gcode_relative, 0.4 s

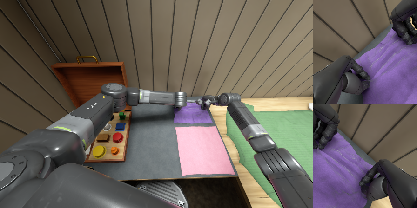R 633 -129 834, -1 6 -100, 87 50 2, 0, tips 13 40 122, 21 46 124, 4 63 124, -12 48 122, -28 51 109. L 576 26 836, 1 -5 -100, -99 -17 0, 5, tips 14 -38 125, 21 -51 126, 4 -65 124, -12 -52 122, -28 -54 109. Base. Head 18 48. Camera 74 24 1430, 62 21 -75, 31 -95 0

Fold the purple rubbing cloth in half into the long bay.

T1 G91 G1 X-0.2 Y-0.3 Z3.1
T2 G91 G1 X0.1 Y0.3 Z3.8 A0.0 B0.0 C0.0 S0.2
